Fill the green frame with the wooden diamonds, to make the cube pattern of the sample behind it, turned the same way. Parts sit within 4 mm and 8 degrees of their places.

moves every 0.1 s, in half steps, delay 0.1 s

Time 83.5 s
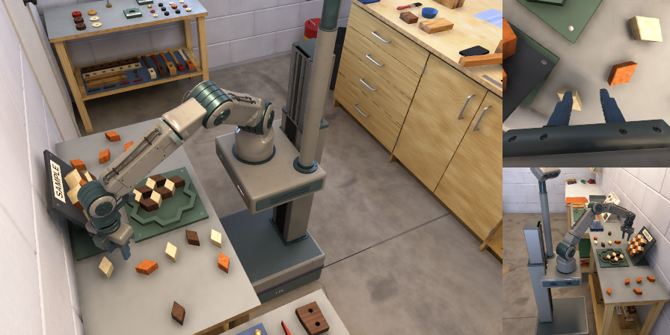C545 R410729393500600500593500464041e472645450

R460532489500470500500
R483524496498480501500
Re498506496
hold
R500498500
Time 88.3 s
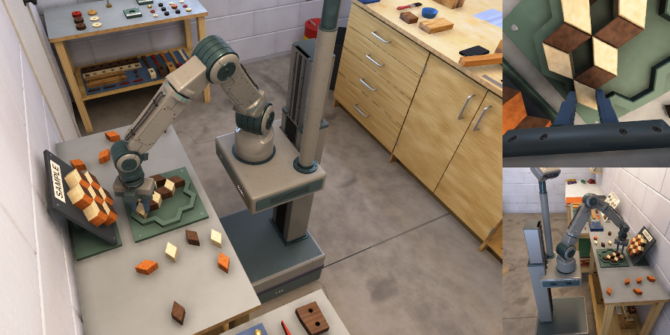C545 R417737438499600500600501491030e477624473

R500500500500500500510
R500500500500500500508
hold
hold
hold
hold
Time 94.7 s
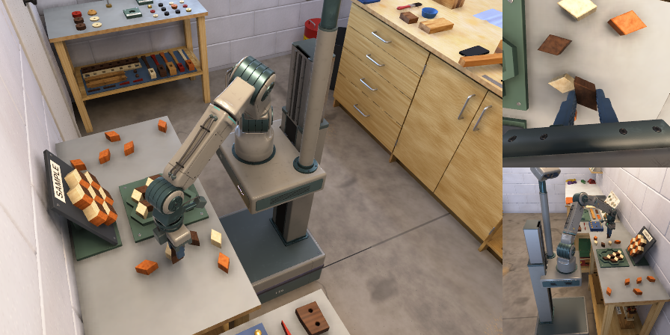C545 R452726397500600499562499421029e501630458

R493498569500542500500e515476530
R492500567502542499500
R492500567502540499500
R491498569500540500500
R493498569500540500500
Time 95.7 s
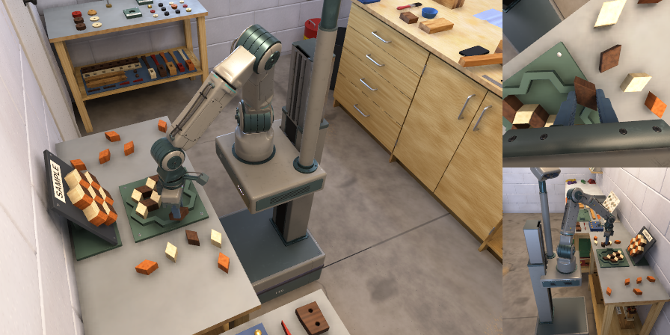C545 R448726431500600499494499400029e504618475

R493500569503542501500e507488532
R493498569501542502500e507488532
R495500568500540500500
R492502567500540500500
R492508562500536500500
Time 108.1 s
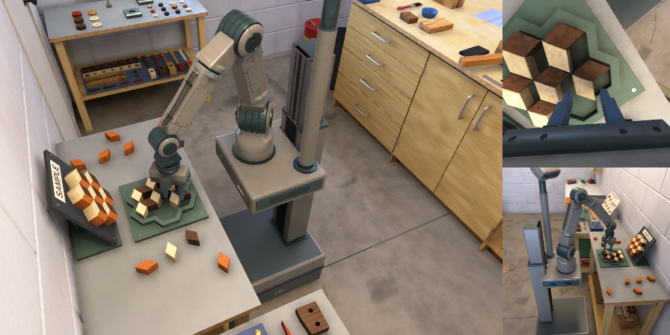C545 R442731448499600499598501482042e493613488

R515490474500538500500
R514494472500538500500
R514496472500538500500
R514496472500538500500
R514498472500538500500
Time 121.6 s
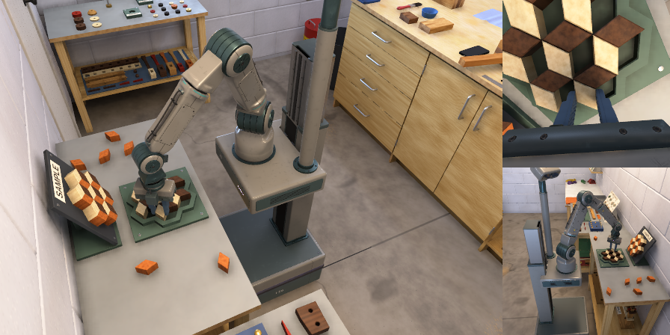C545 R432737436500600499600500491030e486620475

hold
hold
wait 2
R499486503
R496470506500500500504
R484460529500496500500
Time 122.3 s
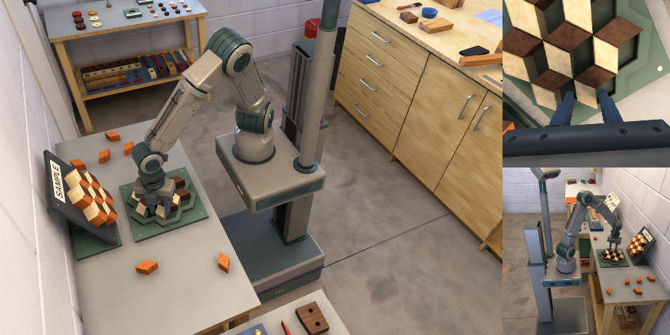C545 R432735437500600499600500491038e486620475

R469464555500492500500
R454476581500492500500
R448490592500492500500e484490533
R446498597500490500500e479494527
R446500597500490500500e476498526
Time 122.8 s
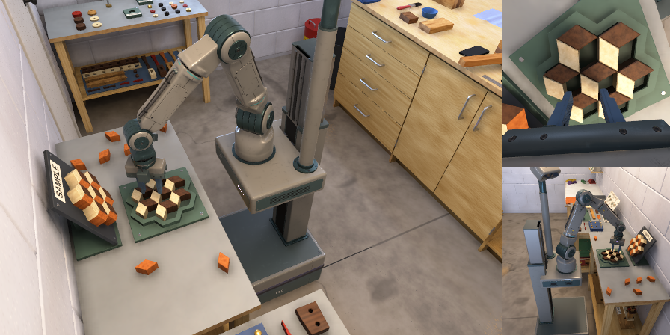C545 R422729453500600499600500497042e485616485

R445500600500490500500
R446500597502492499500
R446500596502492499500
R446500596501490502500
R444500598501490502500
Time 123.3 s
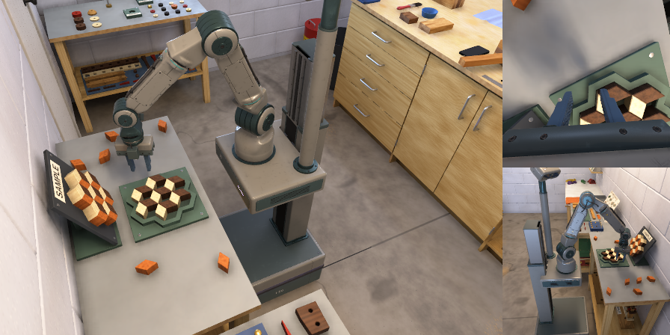C545 R410729475500600499600500504042e477616491

R446498597501492502500
R446500597500492500500e458512514
R446500597500490500500
R446506596502490499500
R448512590503492501500
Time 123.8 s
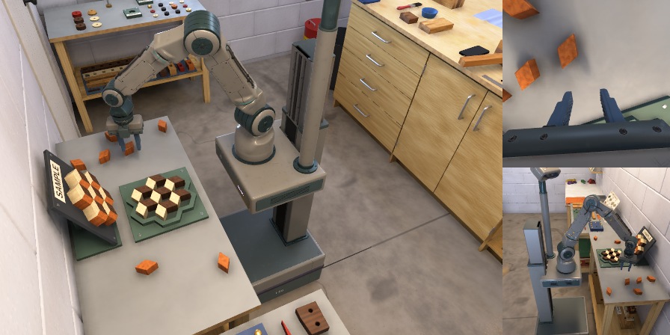C545 R395729503500600499599500514042e467618496

R462524569501492502500
R477532543500492500500
R490524517500494500500
hold
hold
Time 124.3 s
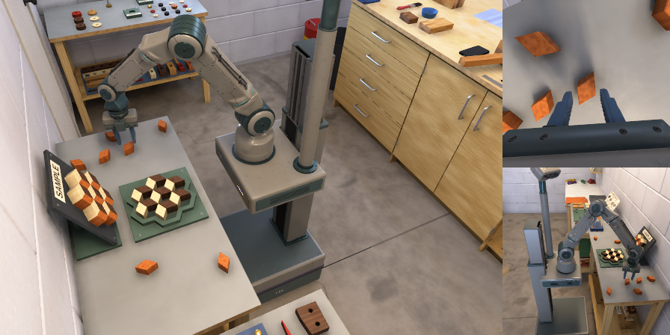C545 R388735515500600500598500520042e456623500

hold
hold
hold
R500512500
R500524500500498500500
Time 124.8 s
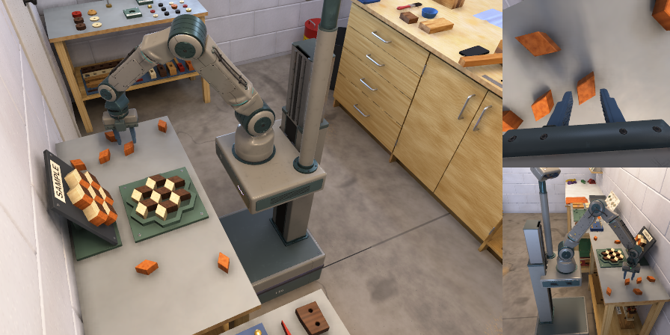C545 R388734515499600500598501520042e456623500

R500526500
R500516500
hold
hold
hold
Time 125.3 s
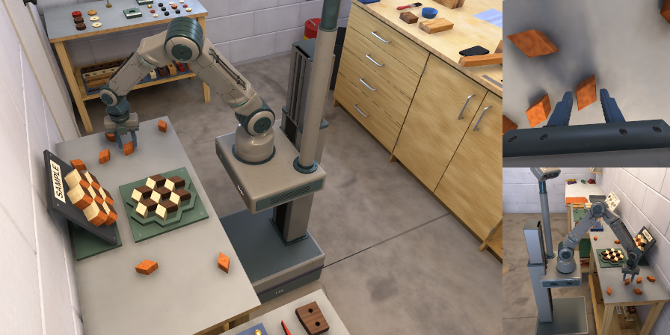C545 R388739515500600500598501521042e454625499

R500500500500500500480
hold
hold
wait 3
R502484499
R505468496500502500500
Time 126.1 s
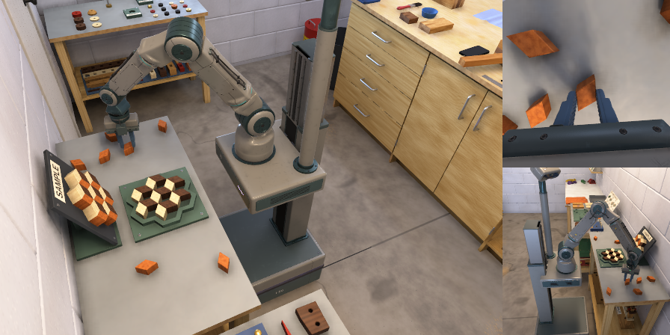C545 R388739515500600500598500521030e454625499

R516450478500506500500
R532444458500510500500
R547450438500510500500e568468486
R556466428500510500500
R559482420500512500500
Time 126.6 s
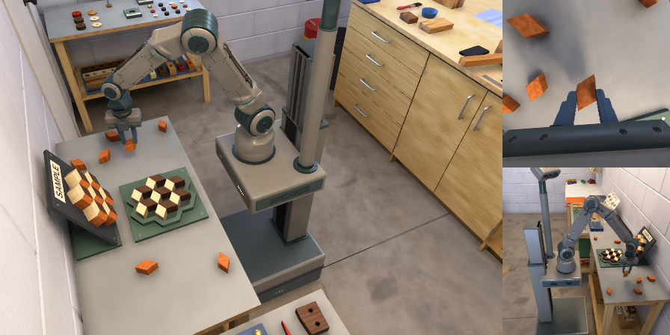C545 R395727506499600499599501514030e465619499

R561490419500512500500
R563496420499512498500
R563498418499512498500
R561500419499512498500
R563500418500512500500
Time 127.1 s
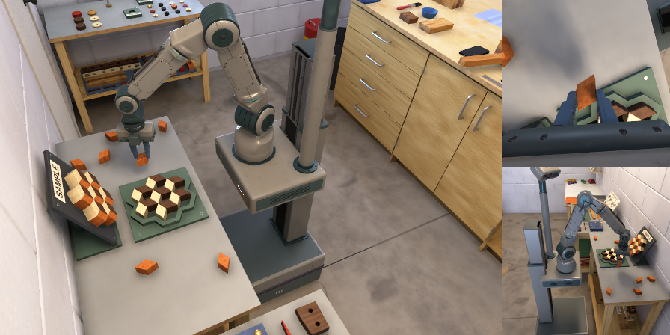C545 R410725485499600500600501504030e479614497

R563502418500512500500
R560502422500512500500
R548506435499510498500
R537510454499510498500
R519508474
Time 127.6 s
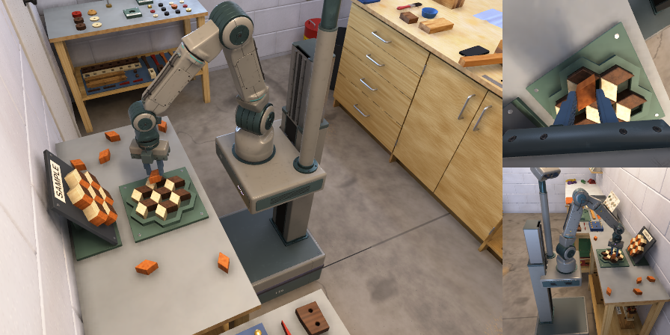C545 R425726467500600500600500494030e487612496

R507504491
R500500500500500500490
hold
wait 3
R500504500498500501500
R500508500
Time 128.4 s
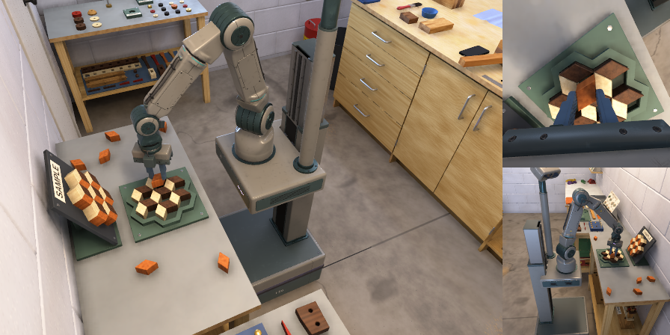C545 R426727465500600500600500492029e487612495

R500512500
R500514500e500504485
R500520500
R500524500
R500526500
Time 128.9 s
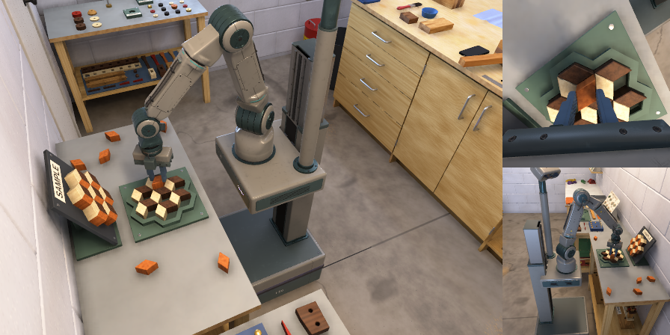C545 R426730465500600499600500492029e486613492

R500524500
R500516500
hold
hold
hold
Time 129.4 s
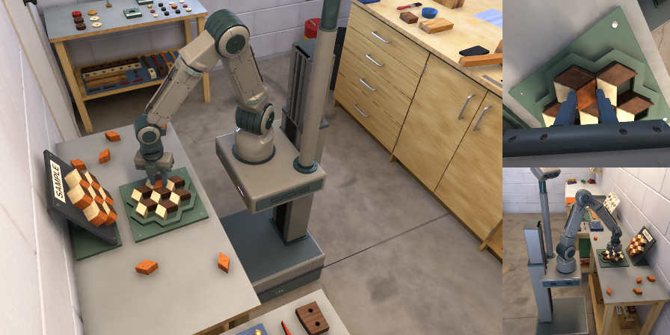C545 R426735465500600499600500492029e484615490

hold
R500500500500500500510
R500500500500500500508
hold
hold
hold
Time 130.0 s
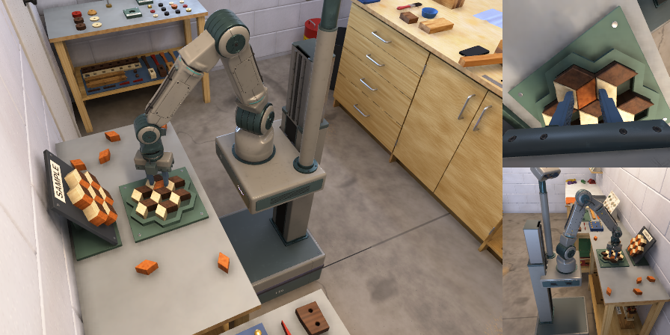C545 R426735465500600499600500492037e484615490

hold
R497486503
R489472509500500500504
R465468524500496500500
R439474540500492500500
R418486553500490500500
R411494561500490500500
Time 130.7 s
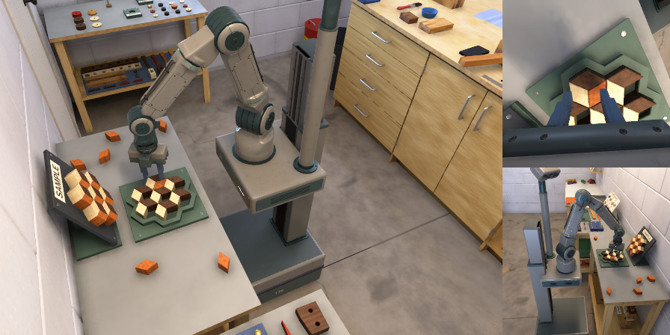C545 R420730469500600499600500494041e483614492

R408500564500488500500
R405502563500488500500
R407502562501490502500
R407500562501490502500e437530495
R407500562501490502500
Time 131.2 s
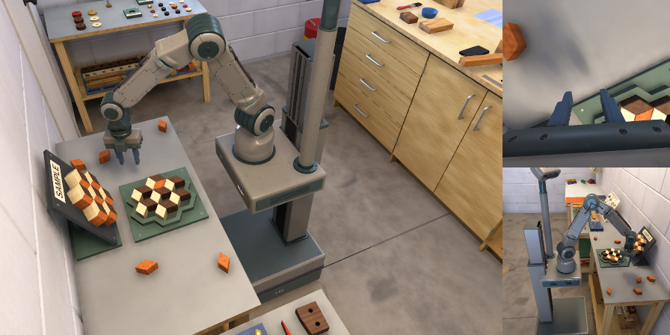C545 R399729483500600499600500503041e468619491

R407500562500488500500
R408504564500488500500
R413512560500490500500
R434524544501490502500
R461532526501490502500
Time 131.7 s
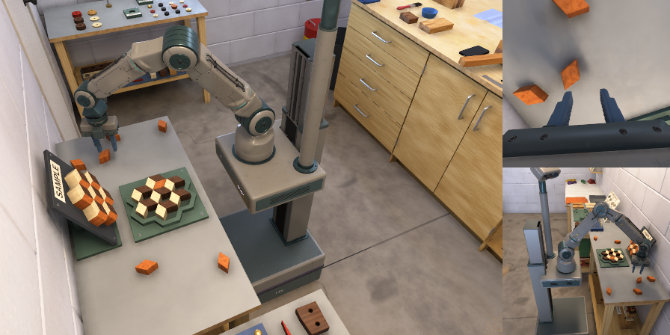C545 R374730500500600499599500514041e450629494

R485524511
hold
R500500500500500500500
hold
R500500500
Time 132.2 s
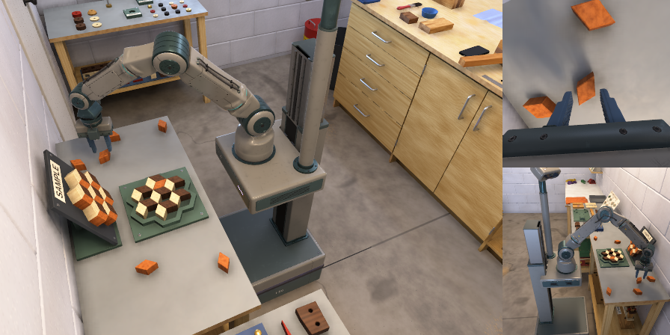C545 R368734504500600500598500518041e445633495

R500508500
R500518500
R500524500
R500520500
hold
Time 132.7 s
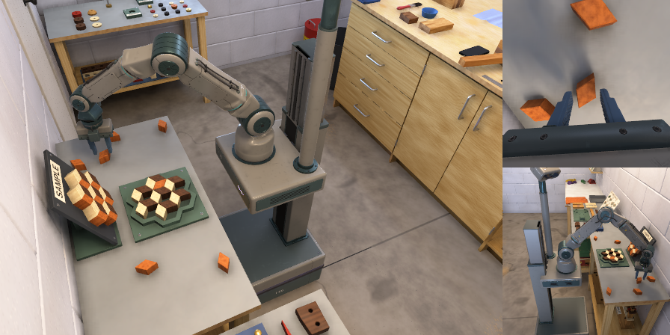C545 R368737504500600500598500518041e443634495

R500504500
hold
R500500500500500500480
hold
hold
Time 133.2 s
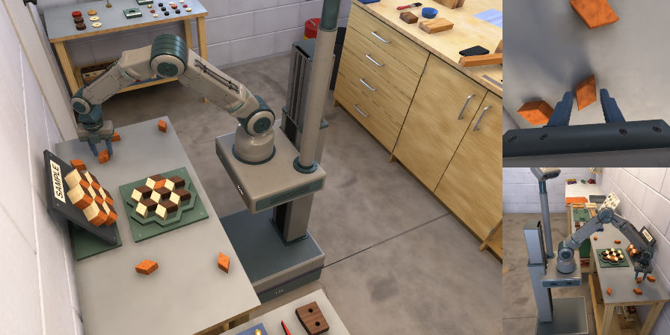C545 R368739504500600500598500518041e443634495

hold
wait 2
R502484499e507496495
R505468496e517488493
R519450479500504500500
R535444461500508500500
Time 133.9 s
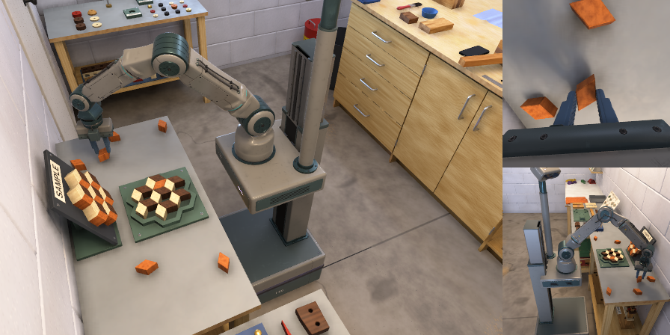C545 R369735503500600500598500518030e444633494

R557450440500510500500
R572464425500510500500
R580482417500510500500
R581492415500510500500
R581498415499512498500e562476477
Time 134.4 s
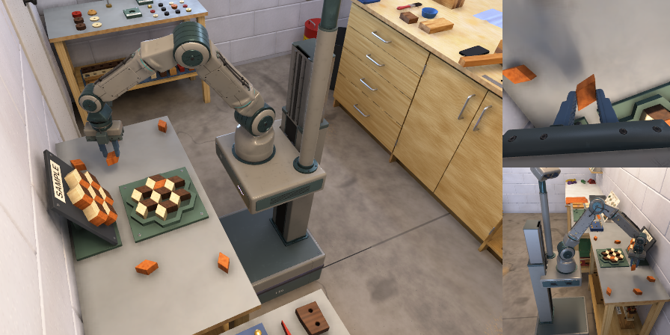C545 R385725486499600500600501509030e460624490

R583498414499512498500
R582500412500510500500
R581500415500510500500
R581502415500510500500
R578502418499512498500
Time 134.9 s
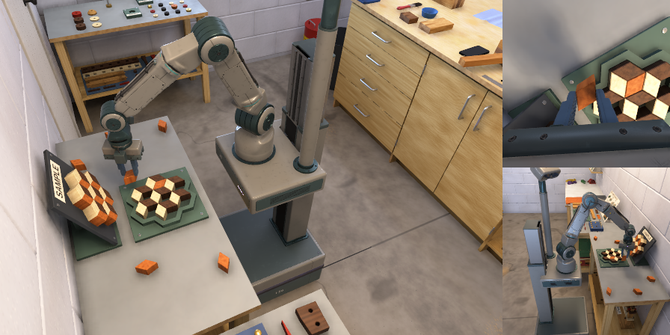C545 R405725465499600500600501499030e475618486

R563506434499510498500
R544510455500510500500
R523510477500506500500
hold
hold
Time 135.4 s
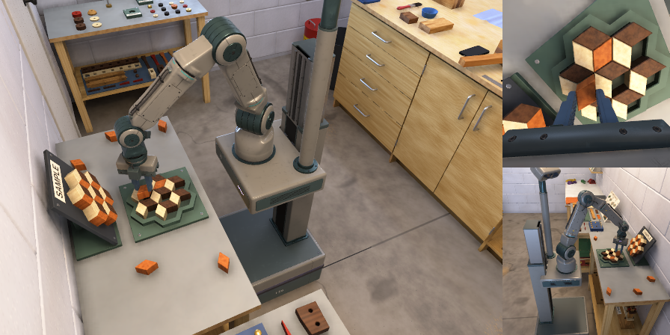C545 R418727452499600500600501492030e482617484

hold
hold
R500502500500502500500
R500506500499504498500
R500512500
R500514500
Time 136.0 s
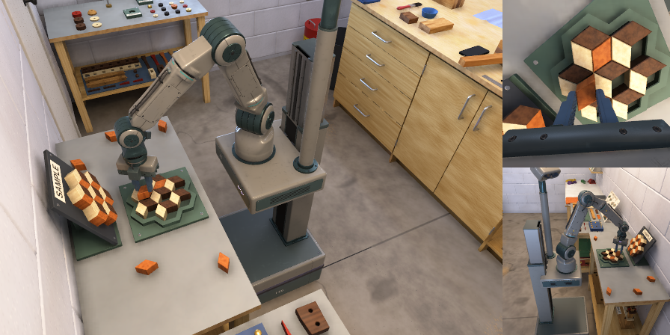C545 R418728452500600499600500490030e482617484

R500518500
R500522500e497508484
R501526502
R501526502
R498516501
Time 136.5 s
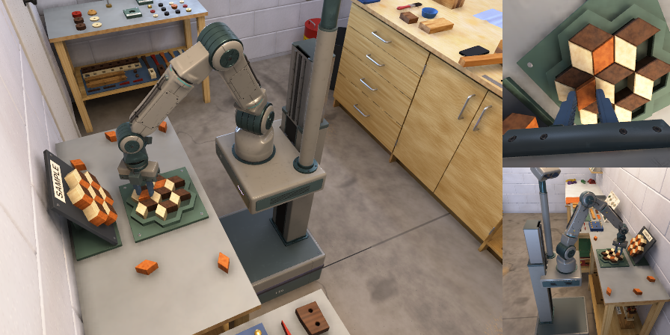C545 R418733452500600499600500490030e480619480

hold
hold
hold
R500500500500500500510
R500500500500500500508
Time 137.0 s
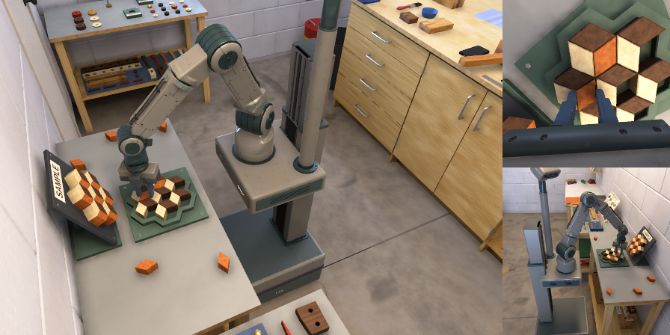C545 R418735452500600499600500490030e479620480

hold
hold
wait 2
R498486505
R493474514500502500504
R477470538500512500500
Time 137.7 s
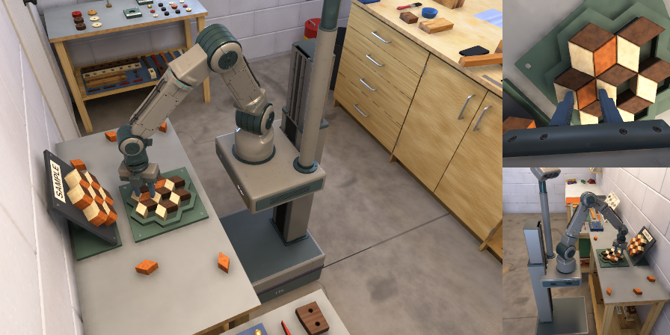C545 R418735452500600499600500490038e479620480

R462476562500522500500
R447486584500532500500
R442494593500536500500
R439500596500538500500
R441500595500538500500e465512504
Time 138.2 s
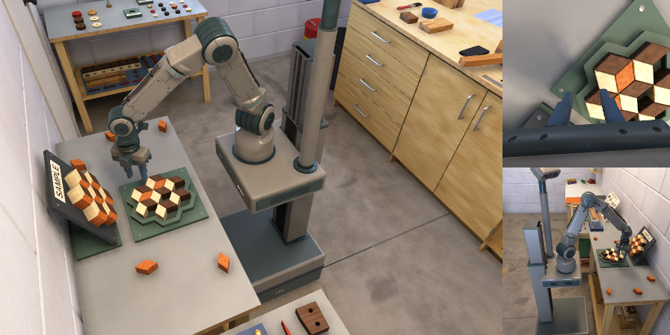C545 R408729468500600499596500471042e476618486

R442500597503538501500
R441498595503538501500
R439500596500538500500
R439500596500538500500
R440500598500538500500
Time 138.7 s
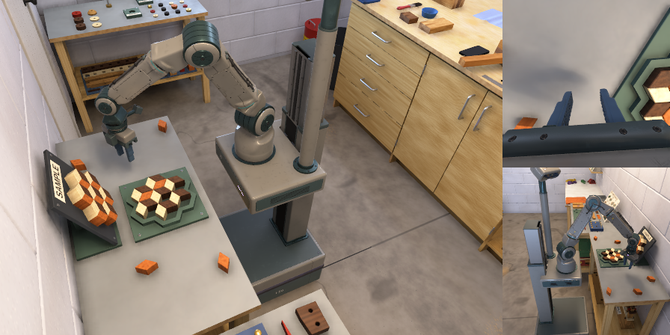C545 R393729492500600499581500441042e466622488

R441500595500540500500e443528509
R439500596501540502500e440532513
R441502595501538502500e439536515
R441504595500538500500
R444512592500538500500
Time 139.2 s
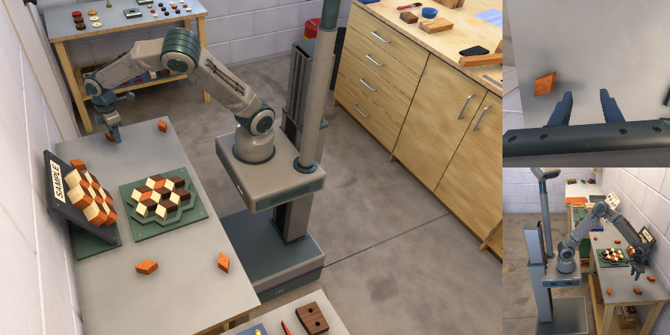C545 R379729514500600500559500419042e451629491

R458524568501534502500
R476532541501530502500
R489524516501518502500
hold
R499500498500500500500
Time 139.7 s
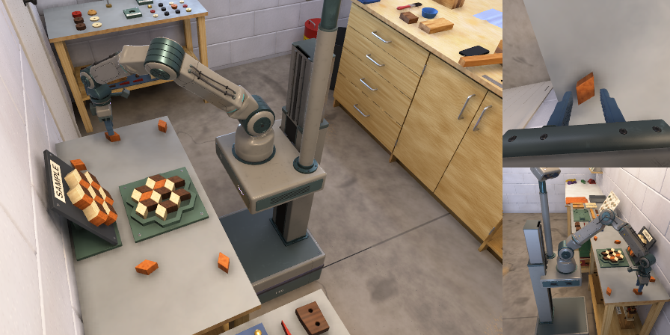C545 R368734532499600500532500405042e439638496

R501498497
hold
R500508500
R500518500
R500524500
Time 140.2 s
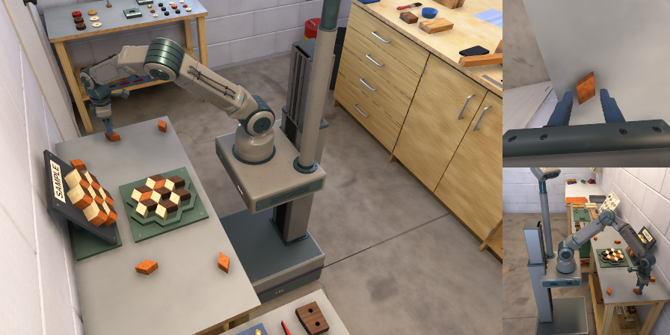C545 R368734531499600500532500405042e439638496

R500520500
hold
R500504500
hold
R500500500500500500480
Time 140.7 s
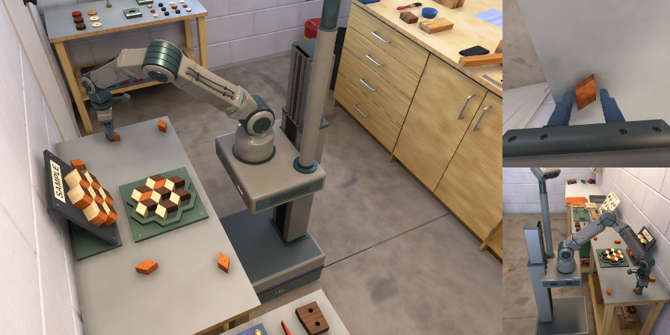C545 R368739531499600500532500405042e437639496

hold
hold
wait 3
R502484499
R505468496500498500500
R517450479500488500500
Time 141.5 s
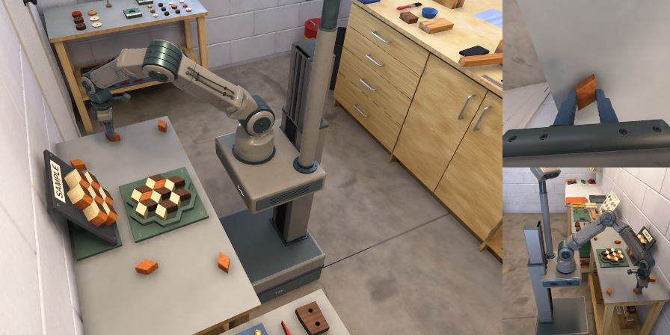C545 R368738531500600500532500405030e438639496

R533444460500478500500e551458482
R551450436502470499500
R563464420502466499500
R569482413499466498500
R571492413499466498500
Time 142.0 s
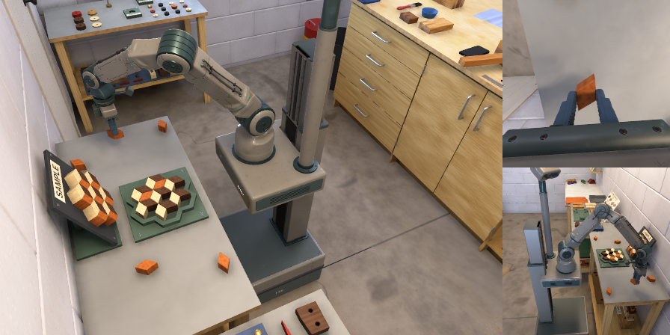C545 R377726520499600500549501413030e451628492

R571498413499466498500
R572498410500466500500e570468489
R570498411500466500500
R570500411500466500500
R571500413500466500500
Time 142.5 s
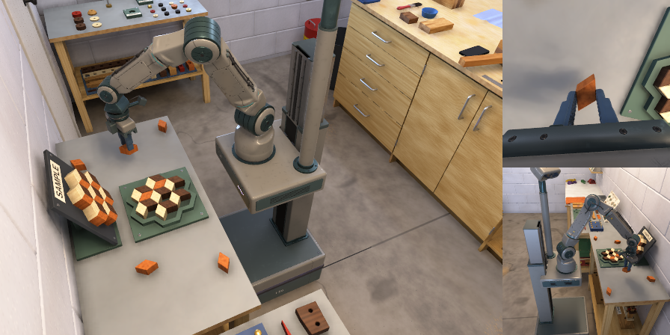C545 R395725497499600500573500431030e469619489

R571500413500466500500
R570500411499466498500
R570500411499466498500
R571500413499466498500
R571498413500466500500e539492499
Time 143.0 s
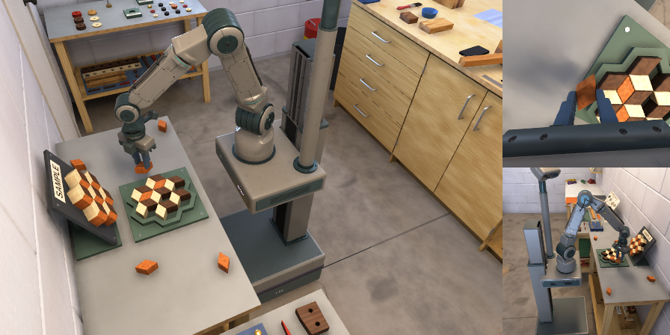C545 R413725475500600500590500456030e482614491

R570500411500466500500e534496494
R569502413500468500500e529498492
R556508432499468498500e518500490
R538510453497472499500
R520508476497482499500
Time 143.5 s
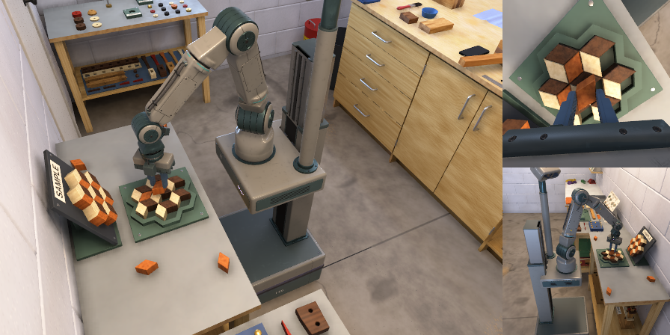C545 R431726454500600500599501484030e490613490

hold
R500500500
hold
hold
R500504500
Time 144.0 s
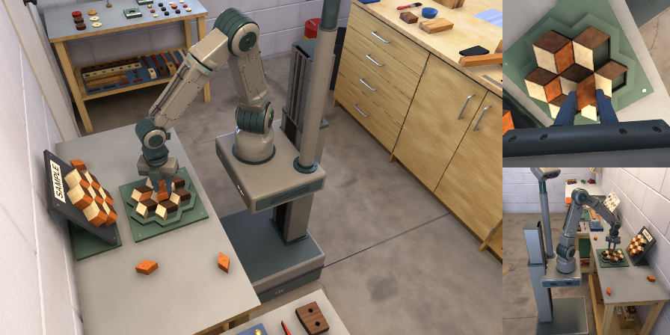C545 R433727451500600499600500492030e490613489

R500508500
R500512500
R500514500
R500518500
R498522501
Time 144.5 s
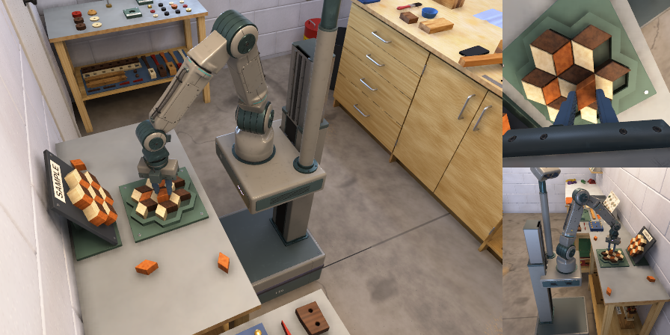C545 R433730451500600499600500492030e490614488

R498526501
R501526502
R500516500
R501506502
hold
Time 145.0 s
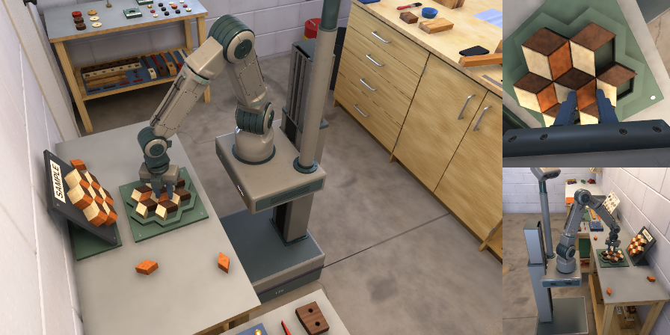C545 R433735451500600499600500492030e487616484

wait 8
R500500500500500500510
R500500500500500500508
hold
hold
hold
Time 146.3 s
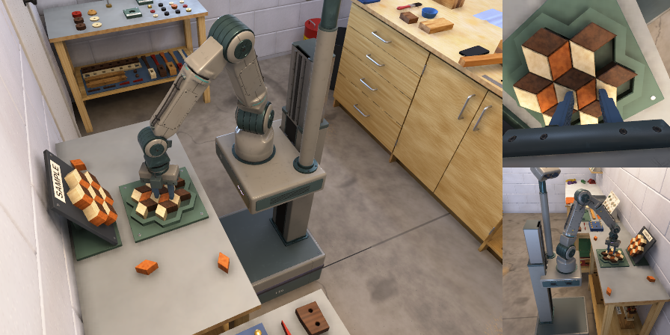C545 R433735451500600499600500492038e487616484

hold
R500486504
R497472514500500500504
R492468543
R485476572500498500500
R479486598
